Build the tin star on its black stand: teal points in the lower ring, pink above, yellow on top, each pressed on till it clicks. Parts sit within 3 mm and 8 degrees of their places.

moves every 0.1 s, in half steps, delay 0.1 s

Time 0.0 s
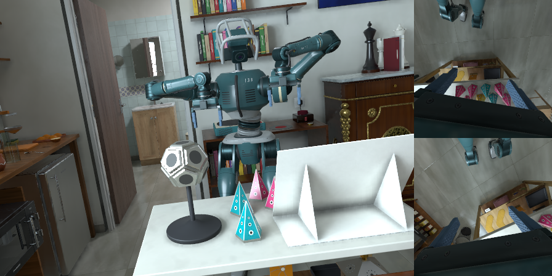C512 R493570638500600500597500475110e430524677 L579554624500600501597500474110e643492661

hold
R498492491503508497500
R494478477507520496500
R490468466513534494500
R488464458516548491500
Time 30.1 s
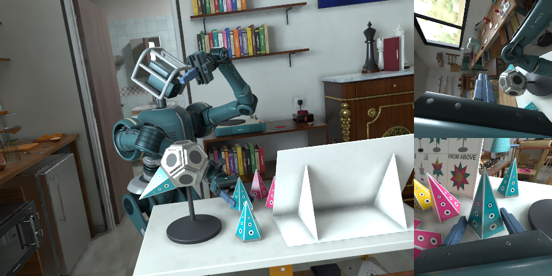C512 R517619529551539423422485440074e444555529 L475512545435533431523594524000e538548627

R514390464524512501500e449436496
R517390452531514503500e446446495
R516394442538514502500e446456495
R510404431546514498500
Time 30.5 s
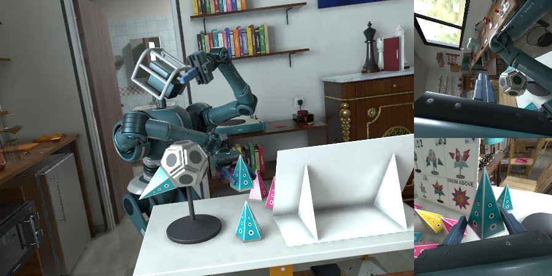C512 R520596521544553428417494445074e434542528 L475512545435533431523594524000e538548627

R507414421554516496500
R500430416562514493500 L499514493
R492446416568512487500 L497536481
R482466416570508483500 L493566467
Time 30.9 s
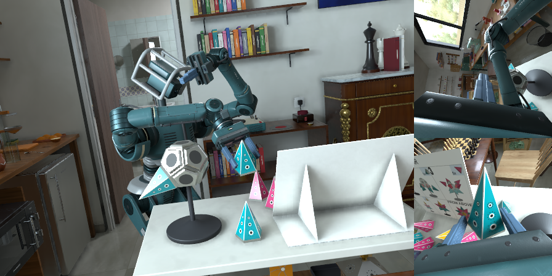C512 R521575503541579454411521459074e425540526 L475514544436533431523594524000e538550627

R474478420569506479500 L489594459498500501500
R467494423568504475500 L490612457e505572491
R458506428565500469500 L488620458e503576495
R449516436563498463500 L488620461e497576497
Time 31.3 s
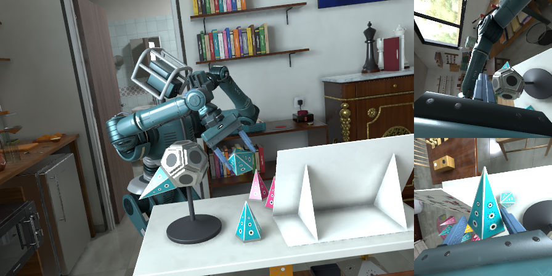C512 R517571488552585490416549478074e423546524 L473531537435532431522595524000e539561625

R440526441559496458500 L488616461e492572496
R432534447554496452500 L492598465502502499500e488556495
R424540456549494446500 L492572472e486540493
R415542470542494441500 L496542483e493522498
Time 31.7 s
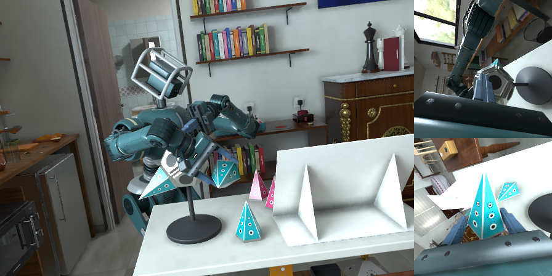C512 R502576473578555528441580507074e419563520 L471557528435532432522595524000e536578623

R409544488537494438500 L499518493
R410534508528496440500
R428516529516498447500
R445498543509500458500
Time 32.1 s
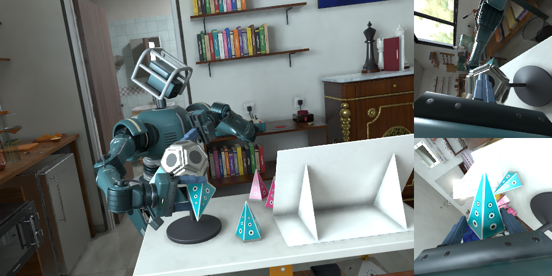C512 R483584472592508539480594527074e401582521 L470561526435533432522595524000e536579623

R467488548506498469500
R485484541503498482500
R496490524501500492500
hold
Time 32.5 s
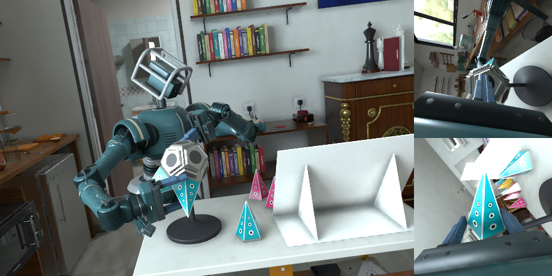C512 R477582481591489540499595530074e389586524 L470561526435533432522595524000e536579623

hold
R500500500
hold
R500500503 L500502497
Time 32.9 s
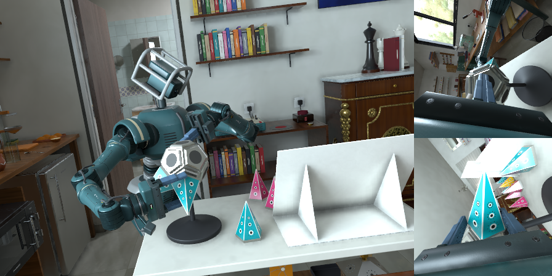C512 R477582482591488540500595530074e387586524 L470561526435533432522595524000e536579623

R501496510 L501508486
R499492517500502500500 L499514474
R498490520 L501514473
R500492518 L502512480
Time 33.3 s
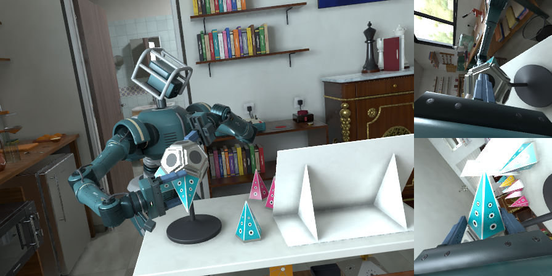C512 R476581484591488539500595530074e385586525 L470563522435533432522595524000e534579621

R500492518 L501508489
R499494517
R500492518
R499488527
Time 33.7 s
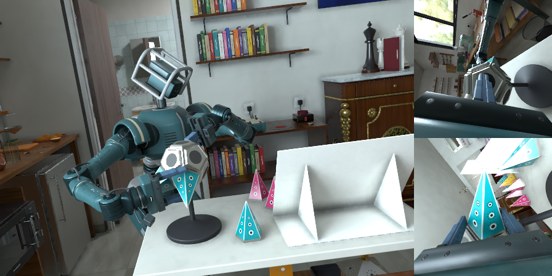C512 R476579487592489537500595530074e380584526 L470563522434532432522595524000e533580621

hold
R501492523
R501498507 L502506490
R500506494 L502502496
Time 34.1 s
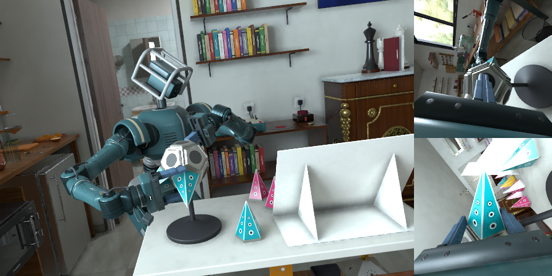C512 R476579488593489535500595530074e378584527 L470563522434532433522595524000e533580621

R501508492 L500494513
L499488527
L500490521
hold
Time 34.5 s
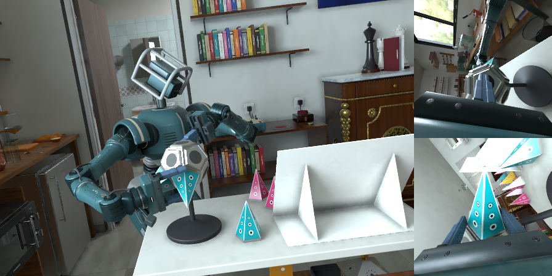C512 R477579488591487540500595530074e382585526 L470561526435532432522595524000e535579622

L499500498
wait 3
L500502497
hold
hold
R501508492498502501514 L504502499500500500540
L525508511500500500540
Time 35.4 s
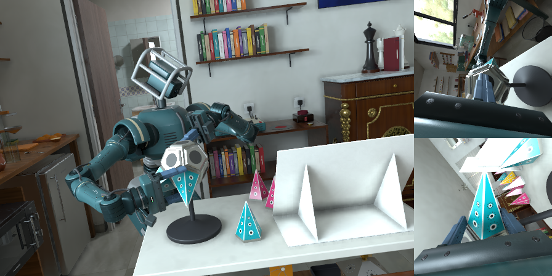C512 R477579488591487540500595530074e382585525 L470561526435532431522595524000e535579623

R500504494500502500500 L552516527500500500540
L582522541500500500540
R497500497 L601532549502500499540
R483506480 L612538550503498487540e549514568
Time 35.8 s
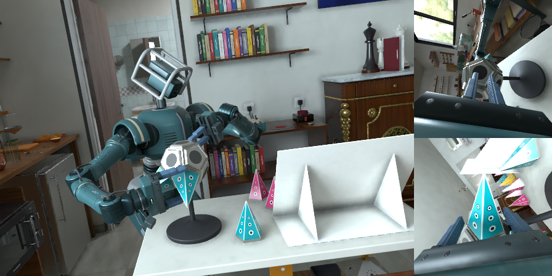C512 R477580486591488539500595530088e382585525 L481564531435532431522595524027e541584629

R469508463 L618542550505496475540
R454492460497502500500 L619542549506492466540
R442468468494504500500 L621544547505490459535
R434430490493502498500 L621542547507490455500
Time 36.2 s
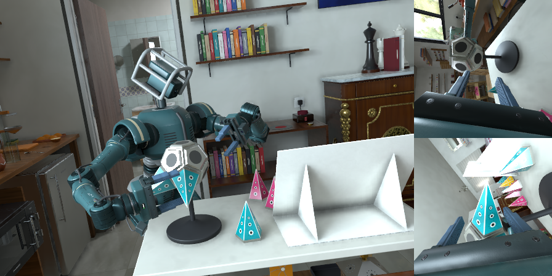C512 R470580480591488539500596529088e384585525 L506573541444544430536589527063e551585644

R435402510 L622542546509488451500
R438390523500498500500 L624542548509486448500
R440392525503496500500 L626542548510486447500e522474557
R447414518504496502500 L628540547510486447500e518476556
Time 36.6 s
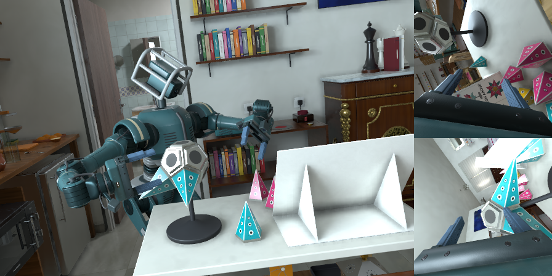C512 R456561481592489538501596526088e374577527 L533583551470563428563570535089e558581657

R457440510507496502500 L628540547512488446500e514478551
R474468506 L625538546512488446500
L617534543513488450500
L599530537509492461500
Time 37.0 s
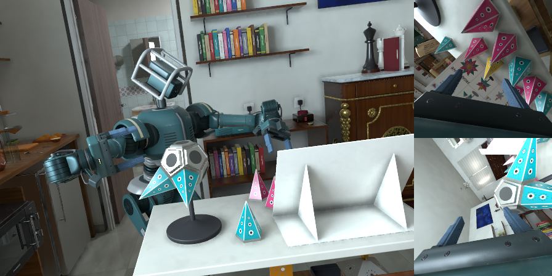C512 R447548484591488540499595530088e369572529 L564592562509573433582533547089e562577671

L577524529507496474500
L554518520504498486500
L532512510502498496500
hold
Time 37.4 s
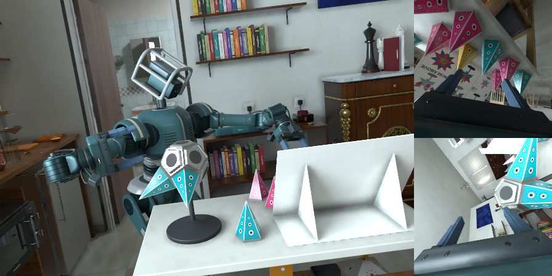C512 R447548484591488540499595530088e369572529 L578597566523573436585517550089e562577674

L504502502
L500500500
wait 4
L498500501
hold
hold
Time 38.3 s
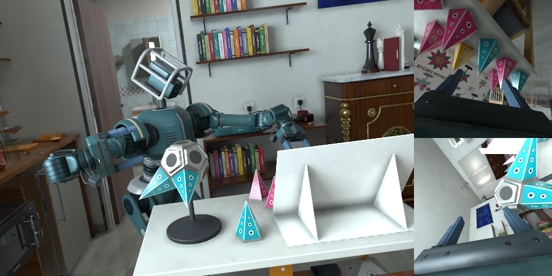C512 R447548484591488540499595530088e369572529 L580598567524573436585517551089e562577675

hold
R500500500500500500460 L504528489
R500500500500500500460 L509560479
R502500499500500500460 L512584471
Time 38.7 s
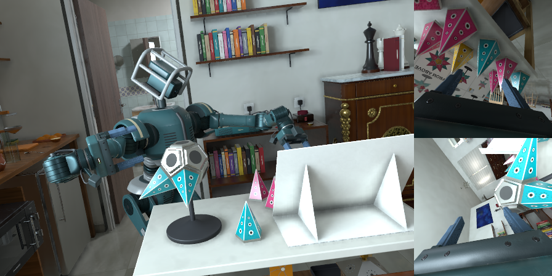C512 R447548484591488540499595530079e369572529 L581604565524573436584517551089e562580673

R500500500500500500460 L513590468e491532476
R500500500500500500460 L511584473
R500500500500500500460 L510568478
R500500500500500500460 L506548485
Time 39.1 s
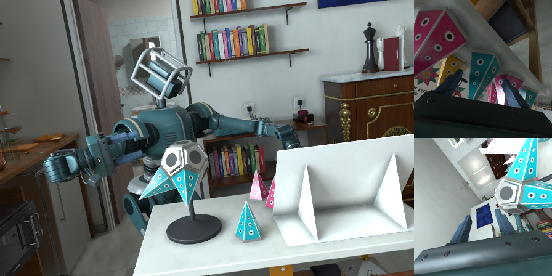C512 R447548484591488540499596530048e369572529 L583620559524573436584517551089e560585669

R500500500500500500460 L504528492
R500500500500500500466 L502512496
hold
hold
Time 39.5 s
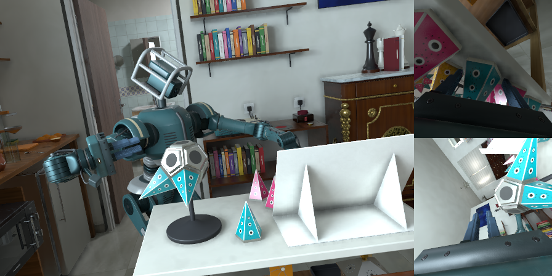C512 R447548484591488540499596530012e369572529 L584625558524573436584517551089e559589667

hold
L500498500500500500460
L500498500500500500460
L500500500500500500460
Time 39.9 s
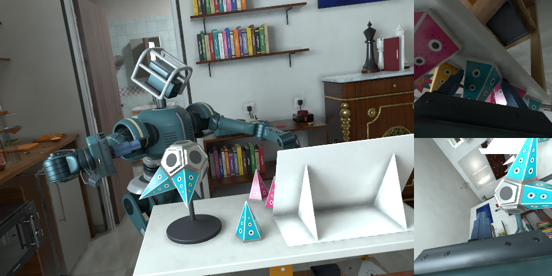C512 R447548484591488540499595530000e369572529 L584625558524573436584517551079e559589667

L500500500500500500460
L500496500500500497490
L500472503504502492490
L498442507509504482490
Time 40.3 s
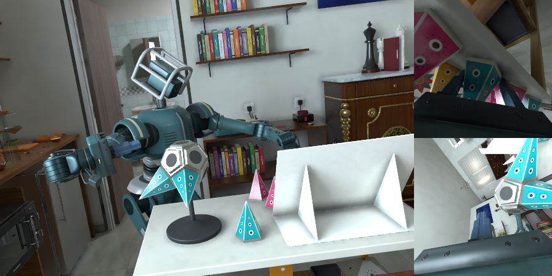C512 R447548484591488540499595530000e369572529 L584624558525573437585516551074e559589667

L490410516516508463500
L478390524522512445500e513436500
L463384528523514434500e511432504
L452384530519516429500e507442505
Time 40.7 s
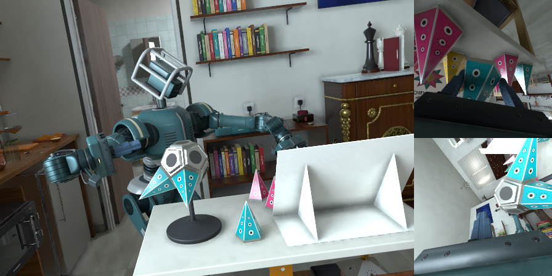C512 R447548484591488540499595530000e369572529 L581604562544569443588481544074e561579667

L438388529516516429500e505444506
L431394527512516433500
L437414521508516444500
L452438517504512458500
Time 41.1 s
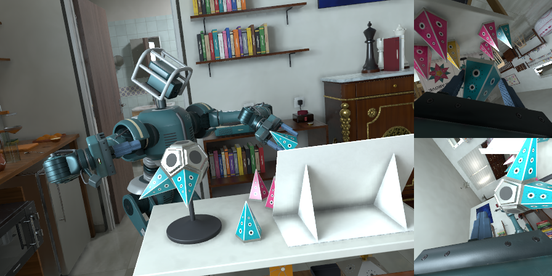C512 R447548484591488540499595530000e370573529 L567581568567545441571436531074e562567668

L474468509502506475500
L491490502
hold
hold
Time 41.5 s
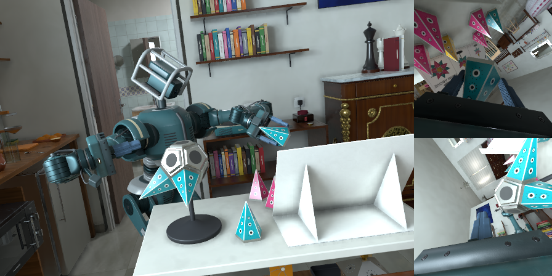C512 R447548484591488540499595530000e370573529 L563575570571535439561426527074e562563668

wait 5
B501501497
B502504490
B504509479
L501500502 B506513467
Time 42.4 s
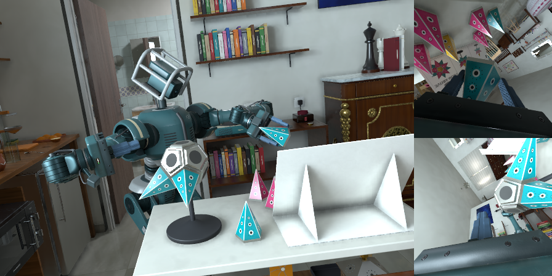C512 R446548484591488539499595530000e369573530 L562575569570536438562426527074e563564667

B508517456
R500500500 B509520447
B511523439
L500500500 B512525433
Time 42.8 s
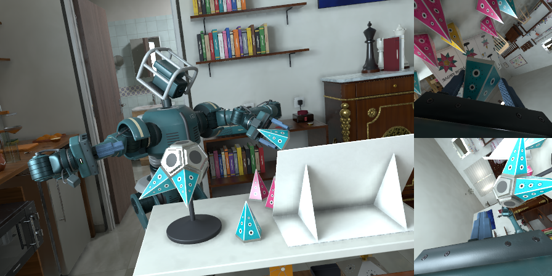C512 R432548487595488528503595530000e362573543 L559575557562536430564426519074e571564654

B514527428
B514528423
B515529421
B515529423
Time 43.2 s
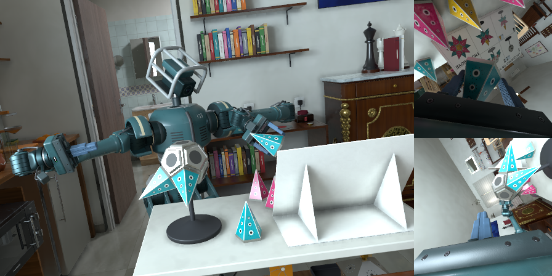C512 R410548496599488506510595528000e353573566 L549575536545536418567426504074e582564629

B514528424
B513527427
B513525433
B512523440
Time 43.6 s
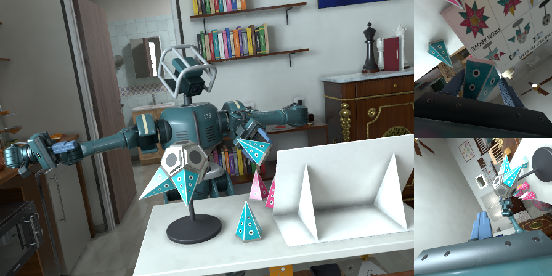C512 R389548511598488483516595525000e350573592 L533575518525536410566426489074e587564600

B510520447
B507516455
B505512465
B504508477
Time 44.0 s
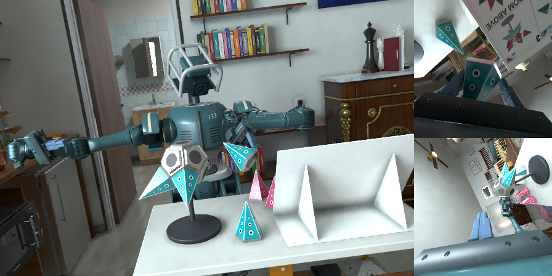C512 R376548526593488466520595522000e351573613 L519575507508536407563426477074e586564577

B502505489
hold
hold
hold
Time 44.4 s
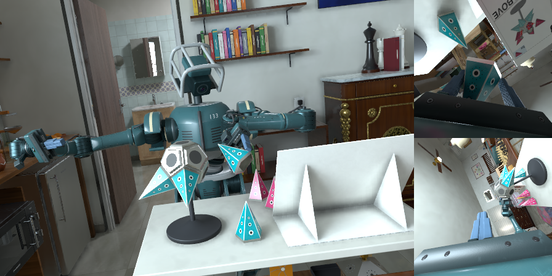C512 R374548528592488463521595521000e352573615 L516575505505536407562426475074e586564574

hold
hold
R525496495495498509500 L486522517
R556492489491494521500 L469546534499502496500
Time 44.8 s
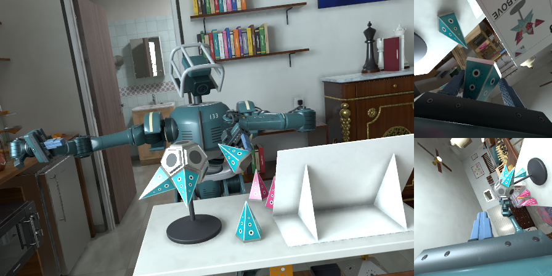C512 R374548528592489463520596521000e352573615 L516575505506535407562426476074e586564574

R588492484487490534500 L452568545494510477500
R610496478483488548500 L436580551487518456500
R622500474478486555500 L422580553479524444500e435516463
R623504472477484556500 L409570550474526441500e416510459
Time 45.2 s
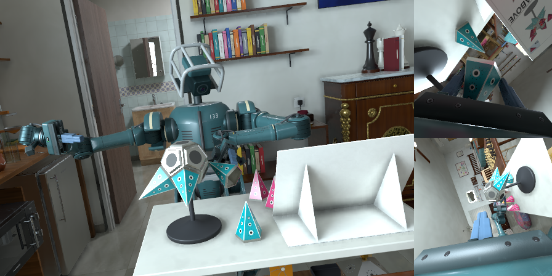C512 R395546524595514471489599510000e354572608 L504591516504527404542412477074e579569570

R622506474477484556500 L398552546467526442500e393512459
R622504474478486558500 L386532541462524446500e374512465
R622506474478486558500 L377502530457516452500e362498472
R620506472478484558500 L376472518458508462500
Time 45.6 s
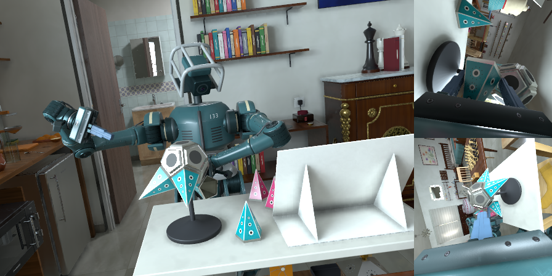C512 R422548518584549476448585490000e362567592 L481600526492501400499400499074e557571562

R617504472476484559500 L391442500465502474500
R619504473475484557500 L415428483476498487500
R620502472476484559500 L446434473488498495500
R616502470476484559500 L474452472
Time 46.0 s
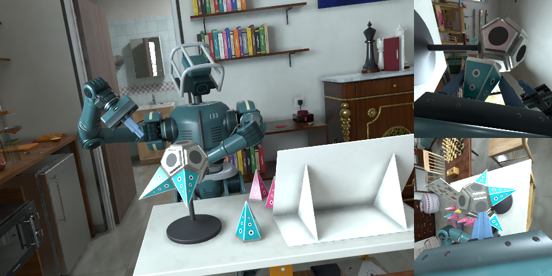C512 R448549512559577474420552470000e378555575 L460588525490479403483404523074e532568561

R613502473475484560500 L492474481e498480501
R603502476477486556500
R581502482482490541500
R557502486489494525500
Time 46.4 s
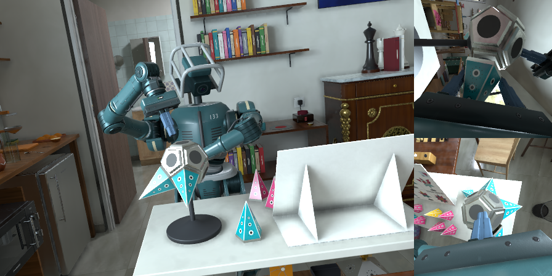C512 R471549505526590465411508455000e405541565 L458583522490478403482404523074e530564561

R528502492
R509502498498498501500
hold
hold
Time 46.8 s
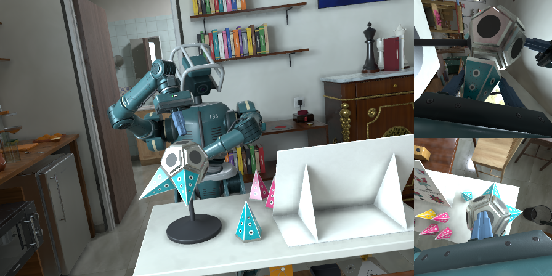C512 R476550504520590462412499453000e414538564 L458583522490479403482404523074e530564561

hold
hold
R496516501 L506496495
R493534501 L511490491
R493538498 L511490488
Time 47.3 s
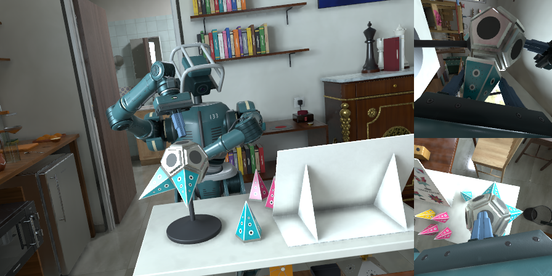C512 R476552504520590462412500453000e413539564 L459583521490479403482404523074e531564561

R499530498 L511490488498498501500
R500520500 L511490485
L511492483
R500522500 L513490481500500500500
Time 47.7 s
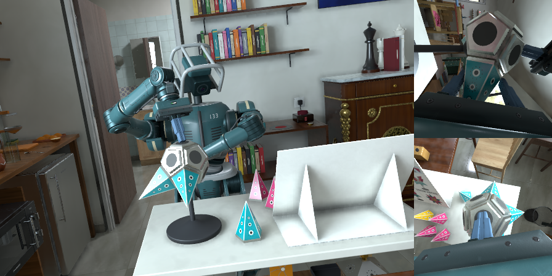C512 R475555504521590461412500453000e410541564 L461581519491478403483404523074e534563561

L519488479
L518486477
L516490482
L506496492
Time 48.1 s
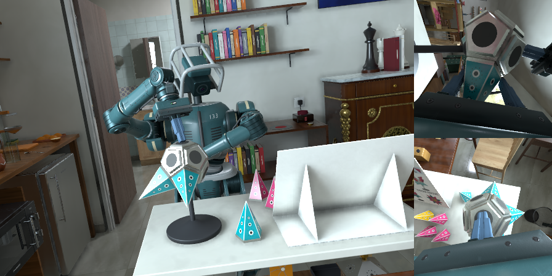C512 R475555504521589460412500453000e410541564 L461581519488479403483404522074e536562561

L497504503
L497504505
L497504505
hold
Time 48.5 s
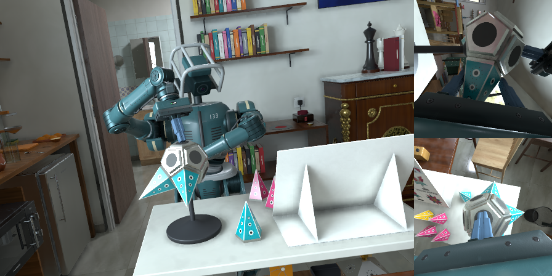C512 R475555504521589461412500453000e410541564 L461581519491478403483404523074e534563561

hold
L497504505500500500515
hold
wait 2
L509506508
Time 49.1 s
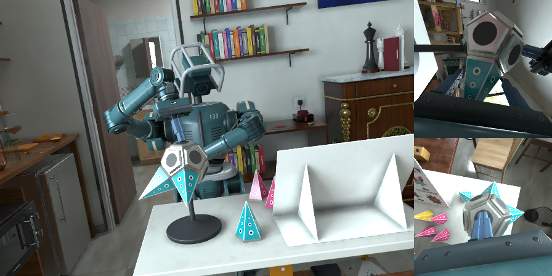C512 R475555504521589460412500453000e410541564 L460581520491478403483404523089e534563561

L527516527502500499500e517496499
L555526540510498487500e538488499
L583536546524494467500e564476501
L597542538535492452500e580464506
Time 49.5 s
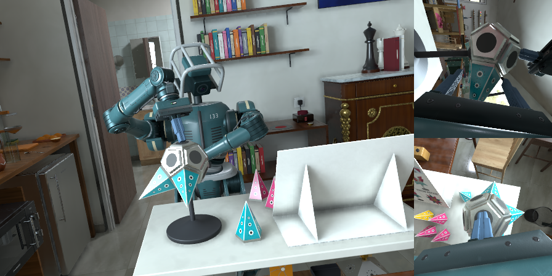C512 R475555504521589460412500453000e410541564 L467584525491481402479404520089e538562561

L599538521539490444500e578456513
L595534501542488441500e578452518
L592530483544488440500e570450525
L585526465542490441500e560448528
